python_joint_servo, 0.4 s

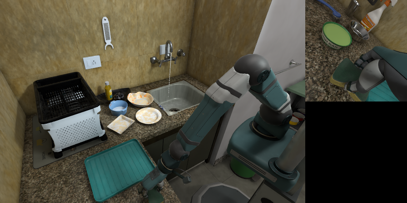R joints -70 40 108 -5 0, 241 549 60, 0 0 -100, 34 94 0, 36, tips 15 18 125, 22 69 126, 4 69 126. Torso joints 693. Base. Camera -20 775 762, 62 -54 -57, -65 -76 1
arm.servo_j([-1.225, 0.701, 1.891, -0.092, -0.003])
arm.gripper.move(0.036)
arm.move_thumb(0.015, 0.018, 0.125)
arm.move_index(0.022, 0.069, 0.126)
arm.move_middle(0.004, 0.069, 0.126)
torso.move(0.693)
base.move(0.000, 0.000, 0.000)

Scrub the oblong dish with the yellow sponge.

arm.servo_j([-1.228, 0.776, 1.873, -0.154, 0.000])
arm.gripper.move(0.021)
arm.move_thumb(0.015, 0.028, 0.124)
arm.move_index(0.021, 0.064, 0.125)
arm.move_middle(0.004, 0.065, 0.125)
